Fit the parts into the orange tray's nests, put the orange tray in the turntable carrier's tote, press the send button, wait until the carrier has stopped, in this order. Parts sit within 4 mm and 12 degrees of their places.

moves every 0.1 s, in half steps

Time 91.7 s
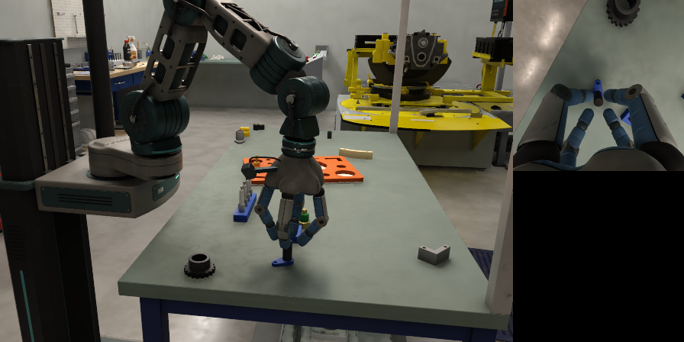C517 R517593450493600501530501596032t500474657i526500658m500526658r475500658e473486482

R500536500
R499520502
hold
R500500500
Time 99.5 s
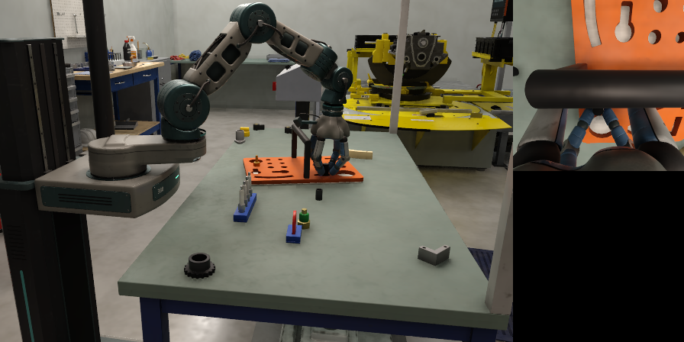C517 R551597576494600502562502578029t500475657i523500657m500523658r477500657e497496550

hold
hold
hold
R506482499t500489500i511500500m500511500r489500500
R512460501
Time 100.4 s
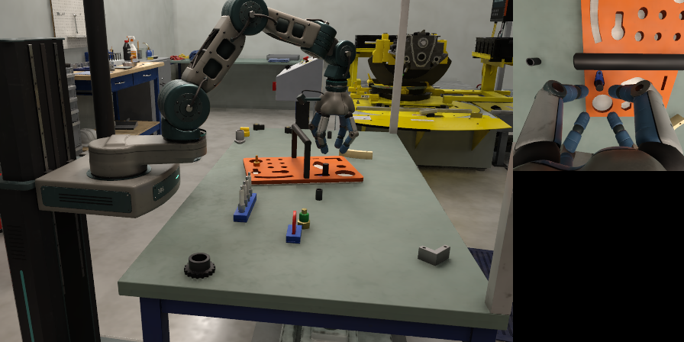C517 R554580575498600502562500578054t500464658i536500657m500536658r464500657e492491547

R464404439507502475500e396434444
R453420417506502479500
R442450402501502488500
R436478384498504499500
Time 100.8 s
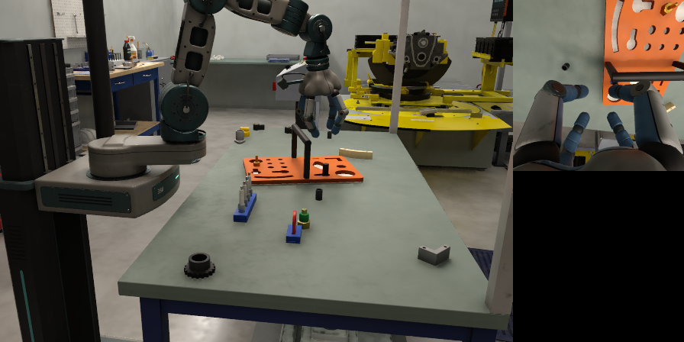C517 R543563557514599506562487577054t500464658i536500657m500536658r463500657e470479534

R432494376
R429500376498502506500
R429502376497502508500
R430502375498504509500
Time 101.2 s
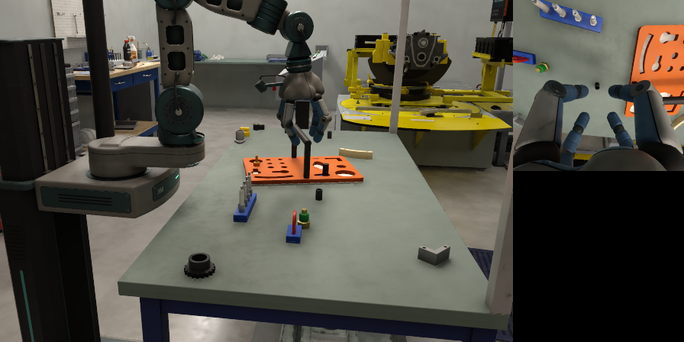C517 R528562531511599505564489576054t500463658i536500657m500536658r463500657e454477522

R432502376498504509500
R430500375
R429500376498502506500
R431500377497504508500
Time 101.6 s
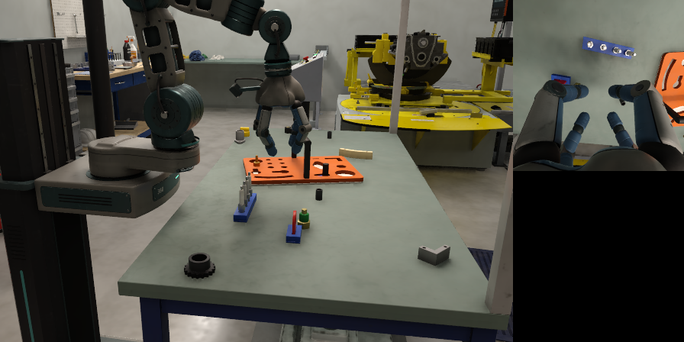C517 R514562505507600504566492575054t500463658i536500657m500536658r463500657e441478515

R432500376497504508500
R432502376498504506500
R429500376496504505500
R431500377496504505500
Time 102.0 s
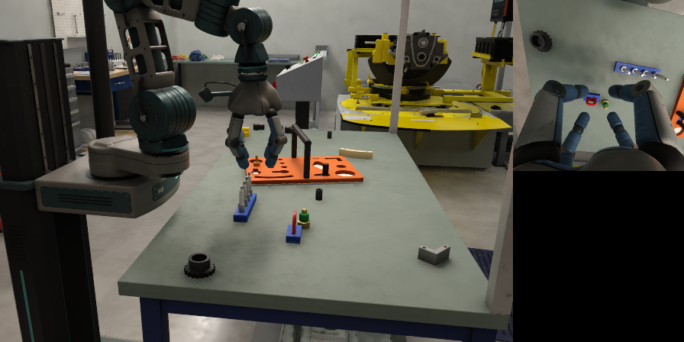C517 R499562480504600502568495573054t500463658i536500657m500536658r463500657e434479510

R431500377497502508500
R432502376497502508500
R436514381496504505500
R438530391
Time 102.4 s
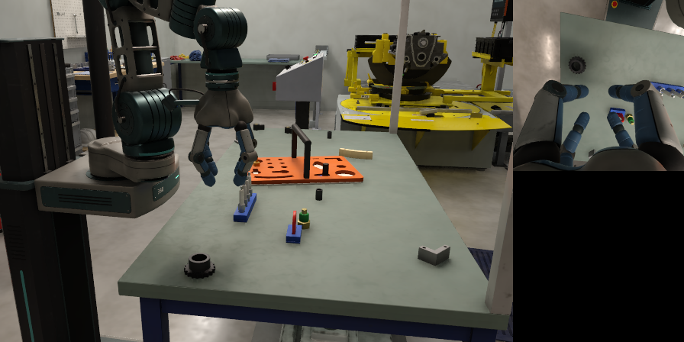C517 R485564455501600501570498572054t500463658i536500657m500536658r463500657e433478503

R451550411498502503500
R465564432
R478558457497502500500
R487540477
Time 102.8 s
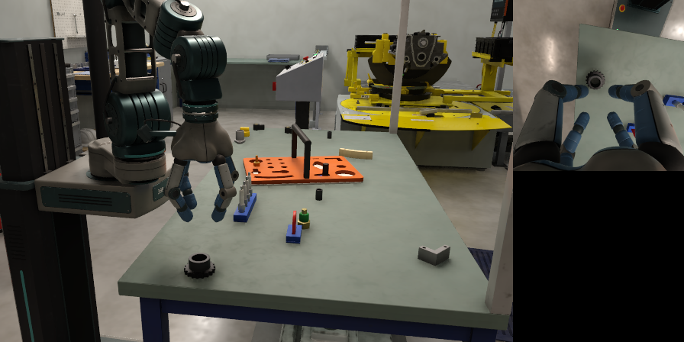C517 R478575443500600501570499571054t500463658i537500657m500536658r463500657e437477492

R495520491
R500508497
hold
hold
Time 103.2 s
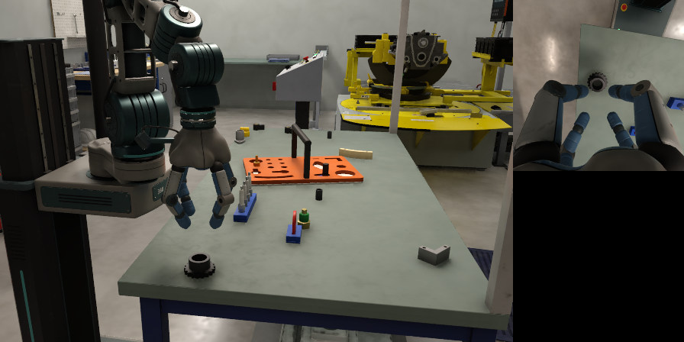C517 R477578442500600500570499571054t500463658i537500657m500536658r463500657e437477491

hold
R498516499
R494534498
R492554497
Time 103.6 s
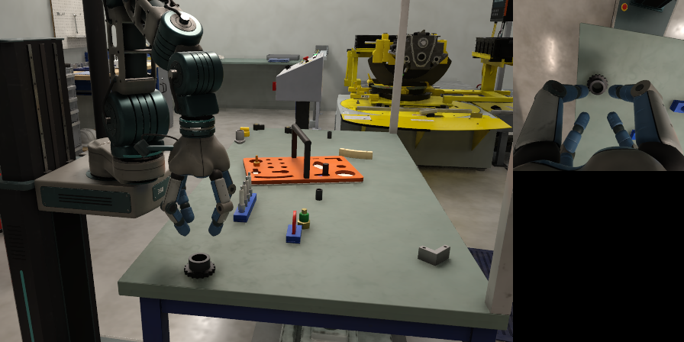C517 R476582441500600500570500571054t500463658i537500657m500536658r463500657e438477489

R491566495
R492568497
R496560499
R500546500
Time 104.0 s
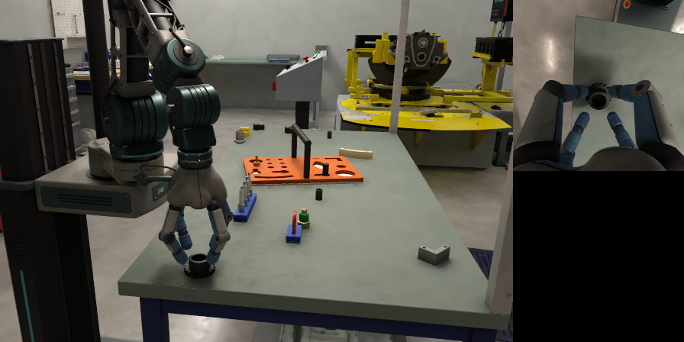C517 R475596441500600501570499571054t500463658i537500657m500536658r463500657e444478481

R500532500
R500518500
hold
hold
hold
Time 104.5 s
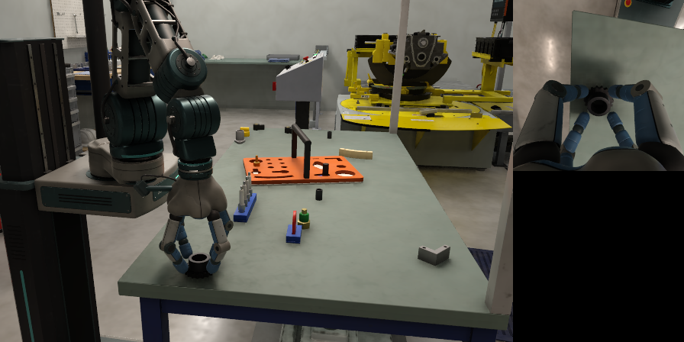C517 R475599441500600500570500571054t500463658i537500657m500536658r463500657e446479478

hold
Rt500505500i495500500m500495500r505500500
hold
Rt500505500i495500500m500495500
Rt500505500i495500500m500495500r505500500
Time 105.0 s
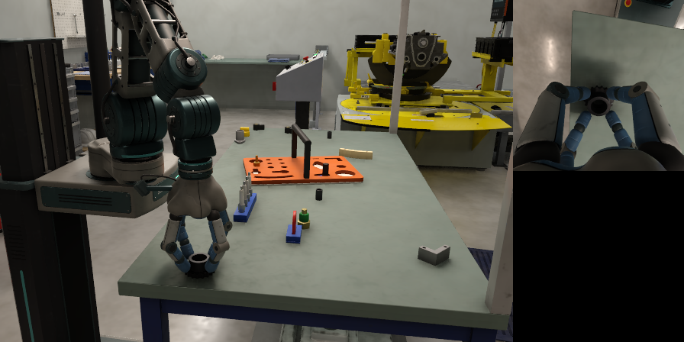C517 R475599441500600500570500571044t500469658i532500657m500532658r468500657e446479478

Rt500505500i495500500m500495500r505500500
Rt500505500i495500500m500495500
Rt500505500i495500500m500495500r505500500
Rt500501500i500500499m500500499r505500500
Rt500505498i493500497m500492497r506500498
Rt500514493i479500490m500478490r519500491
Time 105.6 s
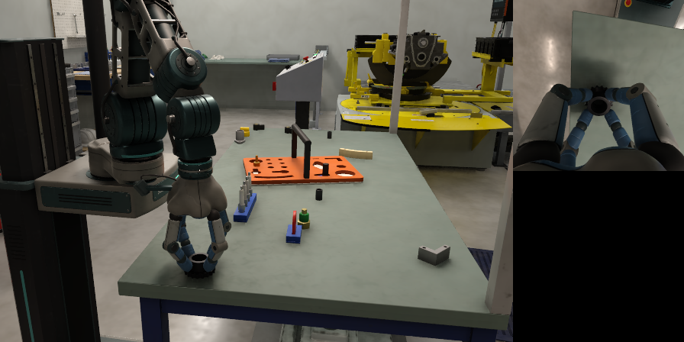C517 R475599441500600500570500571036t500473658i528500657m500528658r473500658e446479478

Rt500518491i473500487m500472486r525500487
hold
Rr523500488
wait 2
R500480500499500502500
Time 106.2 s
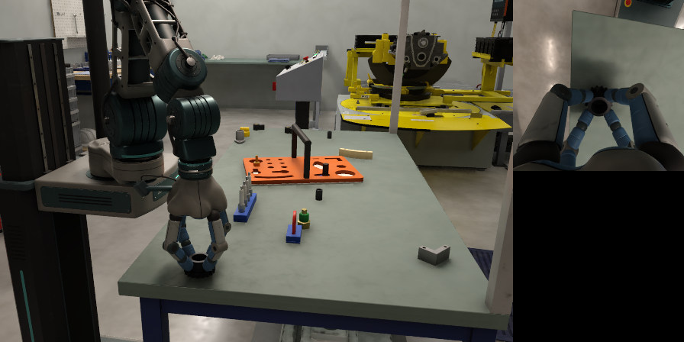C517 R475599441500600500570500571034t500474657i527500657m500527657r474500657e446479478

R500458500
R502428504t500517492i473500487m500472486r525500487
R505406509
R516402525t500519490i470500484m500469483r528500484
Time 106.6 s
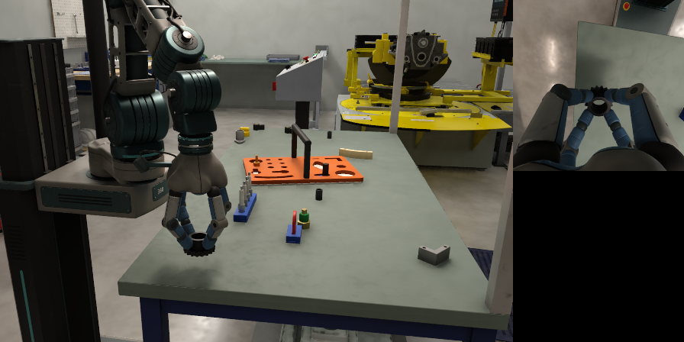C517 R475586441500600499570500571034t500475657i527500657m500527657r474500657e440477487

R530416546501498498500t500521489i467500481m501466480r531500482
R547448573t500522488i465500480m501464479r532500480
R561478594501498498500m501464479
R572496609501498498500m501464479
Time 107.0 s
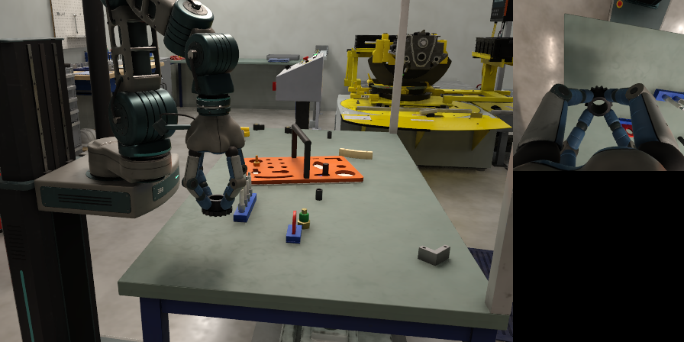C517 R483574452501600500570500572033t500475657i527500657m500527657r475500657e436478499

R573500615502498497500
R574500616502496497500
R574498616502496497500
R574498616502498497500e533498533
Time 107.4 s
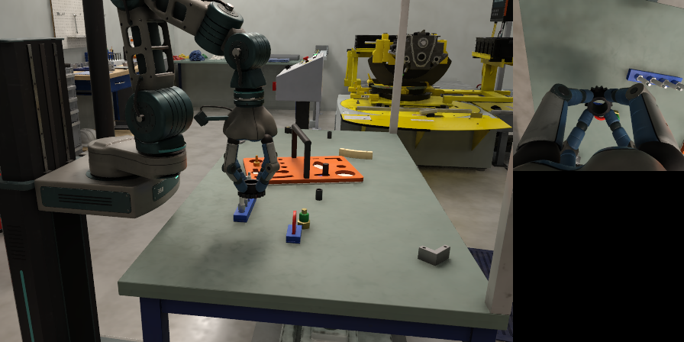C517 R498574476503600500568498573033t500475656i527500657m500527657r475500657e439478507

R573498615504498495500e538498532
R573498615
R574500613502496497500
R574500613502496497500
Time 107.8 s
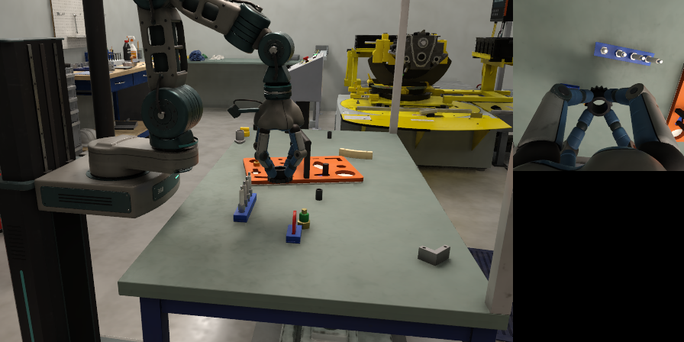C517 R514574500504600501568496574033t500475656i527500657m500527657r475500657e449477513

R573498615501498496500
R573498615502498494500
R573498615t500522489i465501479m501464478
R574500613502496497500i465501479m501464478
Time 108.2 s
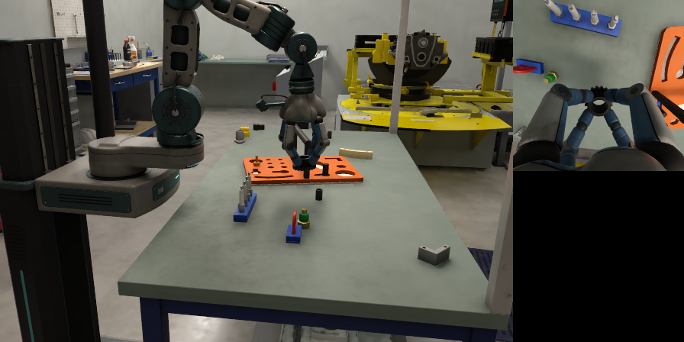C517 R529574524507600502566494575033t500475656i527500657m500527657r475500657e462478521

R574498613501496496500i465501479m501464478
R573498615502496494500i465501479m501464478r532501480
R573498615i465501479m502464478r532501480
R574500613502498494500t500521489i465501479m502464478r532501480
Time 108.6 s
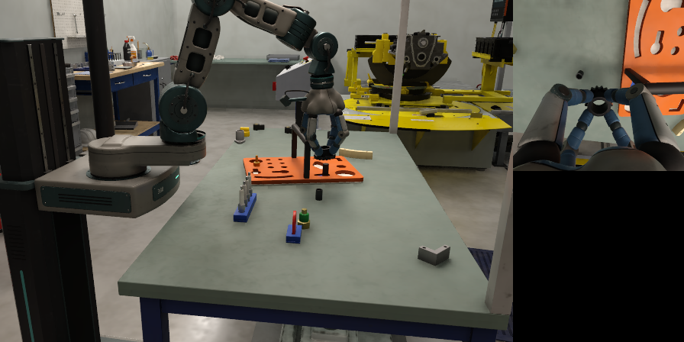C517 R545574548509600503564492576033t500475656i527500657m500527657r475500657e477481533

R574500613i465501479m502464478r532501480
R569498607501498496500i465501479m502464478r532501480
R563498595i465501479m502464478r532501480
R548506568500498503500i465501479m502464478r532501480
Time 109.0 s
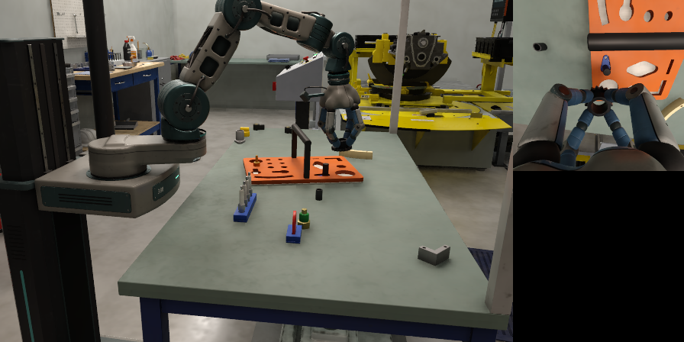C517 R561574574510599503563491577033t500475656i527500657m500527657r475500657e490489547

R531512542498498509500i465501479m502464478r532501480
R517522521496498512500i465501479m502464478r532501480
R510532510495500513500i465501479m502464478r532501480
R505550504497500510500i465501479m502464478r532501480
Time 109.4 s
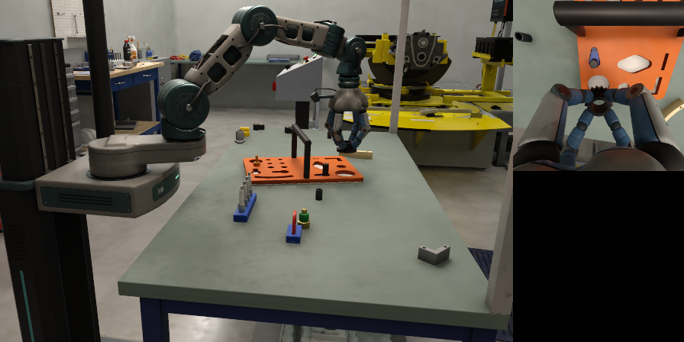C517 R566579580502600500563499578033t500475656i527500657m500527657r475500657e499498553

R503564500i465501479m502464478r532501480
R500556500i465501479m502464478r532501481
R500540500t500521490i465501479m502464478r532501481
R498520499i465501479m502464478r532501481
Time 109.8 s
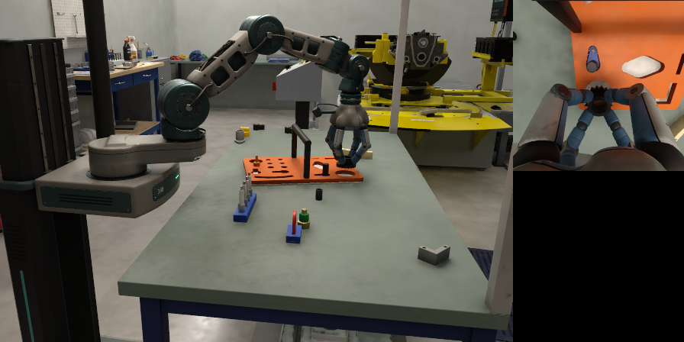C517 R566590580500600500563500578033t500475656i527500657m500527657r475500657e503503555

R498506499i465501479m502464478r532501481
Ri465501479m502464478r532502480
Ri465502479m502464478r532502480
Ri465502479m503464478r532502480
Ri465502479m503464478r532502481
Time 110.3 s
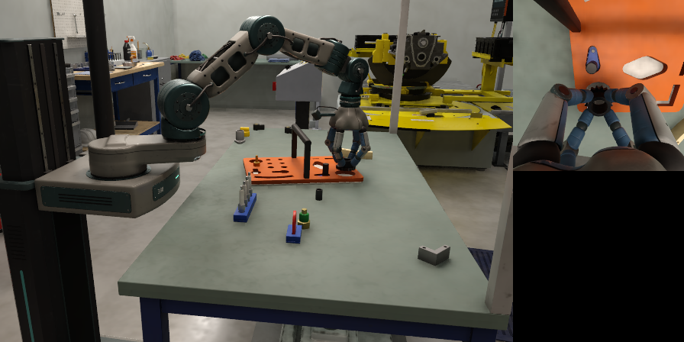C517 R566591580500600500563500578033t500475657i527500657m500527657r475500657e503503554

Ri465502479m503464478r532502481
Ri465502479m503464478r532502481
Ri465502479m503464478r532502481
R498504499i465502479m503464478r532502481
R500514497501500498500i465502479m503464478r532502481
R500518497i465502479m503464478r532502481
R500514497501500498500i465502479m503464478r532502481
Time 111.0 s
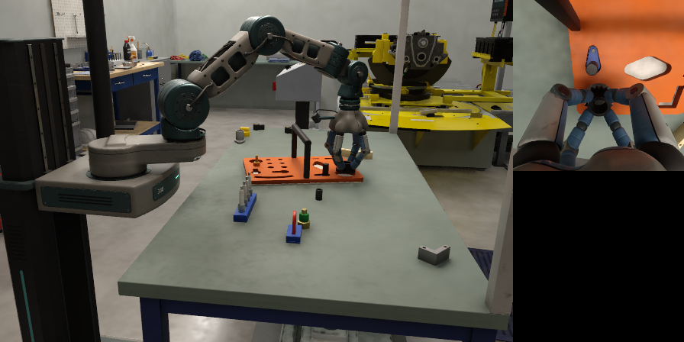C517 R566593580500600501563499578033t500475657i527500657m500527657r475500657e503503554

R500508500i465502479m503464478r532502481
R500504500i464502479m503464478r532502481
R500508500i464502479m503464478r532502481
R500512500i464502479m503464478r532502481
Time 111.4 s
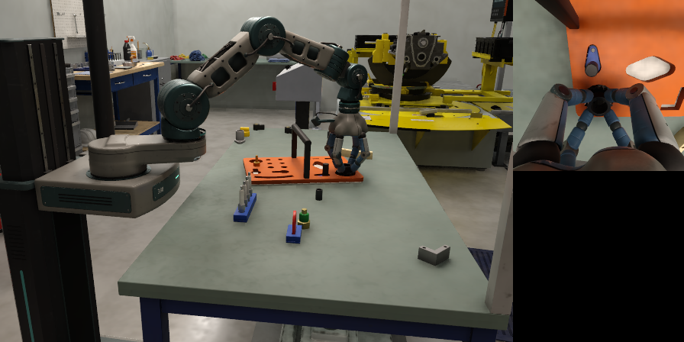C517 R566596580501600501563499578033t500475657i527500657m500527657r475500657e503504554

R498512499i464502479m503464478r532502481
Ri464502478m503464478r532502481
Ri464502478m503464478r532502481
R500498500i464502478m503464478r532502481
Ri464502478m503464478r532502481
Ri464502478m503463478r532502481
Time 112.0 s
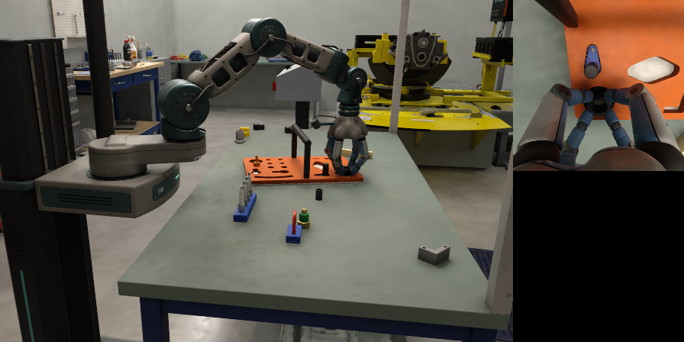C517 R566598580501600501563499578033t500475657i527500657m500527657r475500657e504504554

Ri464502478m503463478r532502481
R500500500t500516493i472502485m503471485r525502487
Rt500505498i490501496m501490496r509501496
Rt500499500i501500500m500501500r499500500
Rt500497500i503500500m500503500r497500500
